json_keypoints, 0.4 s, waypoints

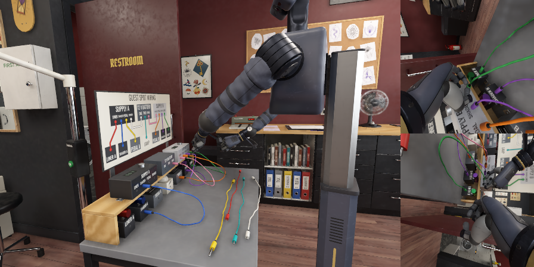R 517 -341 92, 70 -22 -68, 36 93 7, 7, tips 18 31 106, 18 62 108, 7 44 74, -10 41 66, -21 39 60. L 616 -121 124, 57 33 -75, -29 94 19, 1, tips 16 -35 106, 19 -56 108, 7 -45 62, -10 -43 56, -22 -42 51. Base. Camera -75 915 435, 52 -84 -16, -86 -52 -3
{"right": {"points": [433.2, -314.2, 173.6, 512.2, -353.4, 91.2, 522.0, -328.0, 93.0], "thumb": [18.2, 30.8, 106.3], "index": [18.2, 62.5, 108.0], "middle": [6.6, 43.7, 74.1], "ring": [-9.8, 40.7, 65.6], "little": [-21.3, 39.3, 59.6]}, "left": {"points": [548.2, -160.3, 214.9, 613.4, -111.2, 126.3, 619.3, -130.6, 122.4], "thumb": [15.7, -34.8, 106.3], "index": [18.6, -56.0, 107.7], "middle": [6.6, -45.0, 62.4], "ring": [-10.1, -43.4, 55.7], "little": [-22.0, -42.0, 50.7]}, "base": [0.0, 0.0, 0.000]}

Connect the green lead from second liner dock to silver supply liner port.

{"right": {"points": [433.5, -314.2, 173.5, 512.4, -353.7, 91.1, 522.4, -327.8, 92.9], "thumb": [18.1, 30.8, 106.2], "index": [17.8, 61.8, 107.9], "middle": [6.6, 43.7, 74.3], "ring": [-9.8, 40.8, 65.8], "little": [-21.2, 39.6, 59.7]}, "left": {"points": [550.0, -159.2, 214.2, 615.2, -110.2, 125.6, 620.9, -129.0, 121.7], "thumb": [15.7, -42.8, 102.3], "index": [20.1, -48.7, 104.1], "middle": [6.7, -44.2, 63.1], "ring": [-10.2, -43.7, 55.6], "little": [-21.6, -42.0, 50.7]}}
